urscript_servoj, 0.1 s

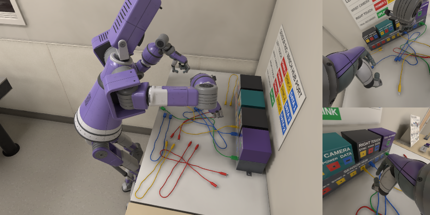R joints 115 27 -117 103 -120 100 1, 522 -171 92, 42 -2 -91, -4 -100 0, 2, tips 17 35 106, 18 60 107, 6 43 74, -10 40 66. L joints 41 25 0 133 49 -104 10, 421 153 169, -2 -17 -98, -89 45 -6, 14, tips 17 -26 107, 17 -68 108, 6 -43 74, -10 -40 66. Torso joints 467. Base. Camera -40 -968 1041, 20 69 -69, 95 -31 -3
servoj([2.0041, 0.4656, -2.0352, 1.8029, -2.0906, 1.7406, 0.0232]) # right
rq_move(250) # right
set_thumb([0.017, 0.035, 0.106]) # right
set_index([0.018, 0.060, 0.107]) # right
set_middle([0.006, 0.043, 0.074]) # right
set_ring([-0.010, 0.040, 0.066]) # right
servoj([0.7123, 0.4278, -0.0075, 2.3285, 0.8601, -1.8204, 0.1750]) # left
rq_move(217) # left
set_thumb([0.017, -0.026, 0.107]) # left
set_index([0.017, -0.068, 0.108]) # left
set_middle([0.006, -0.043, 0.074]) # left
set_ring([-0.010, -0.040, 0.066]) # left
set_torso([0.467])
set_base([0.000, 0.000, 0.0000])

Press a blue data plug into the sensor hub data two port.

servoj([2.0371, 0.4986, -2.0775, 1.9219, -2.1969, 1.6475, -0.1195]) # right
rq_move(248) # right
set_thumb([0.017, 0.034, 0.106]) # right
set_index([0.018, 0.061, 0.107]) # right
rq_move(218) # left
set_thumb([0.017, -0.026, 0.106]) # left
set_middle([0.006, -0.044, 0.074]) # left
set_ring([-0.010, -0.040, 0.065]) # left
set_base([0.000, 0.000, -0.0001])
